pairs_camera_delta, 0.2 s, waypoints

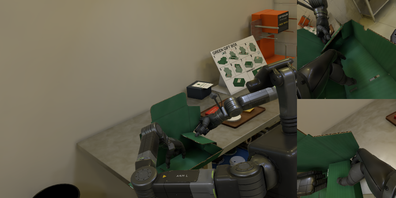R 214 165 1687, -67 71 -20, -28 0 96, 49, tips 19 3 124, 15 89 126, 6 44 72, -10 40 64, -21 40 58. L 120 275 1603, 7 87 49, -80 34 -49, 53, tips 19 -1 126, 14 -96 126, 6 -44 74, -10 -40 66, -21 -39 59. Base. Camera 914, -14 -91 -38

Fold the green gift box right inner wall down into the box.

R: position x=+0 y=+1 z=+0 rotation rx=+0.8 ry=-0.1 rz=-0.3 grip=-2 thumb thumb_x=-4 thumb_y=+2 thumb_z=+0 index index_x=+0 index_y=+0 index_z=+0 middle middle_x=+0 middle_y=+0 middle_z=+0 ring ring_x=+0 ring_y=+0 ring_z=+0 little little_x=+1 little_y=+0 little_z=-1 | L: position x=+4 y=-29 z=-21 rotation rx=+2.0 ry=-8.5 rz=-5.6 grip=+13 thumb thumb_x=-3 thumb_y=+12 thumb_z=-2 index index_x=+1 index_y=-9 index_z=-2 middle middle_x=+0 middle_y=+0 middle_z=+0 ring ring_x=+0 ring_y=+0 ring_z=-1 little little_x=+0 little_y=+0 little_z=+0 | base forward=+0 left=+0 turn_left=+0.0
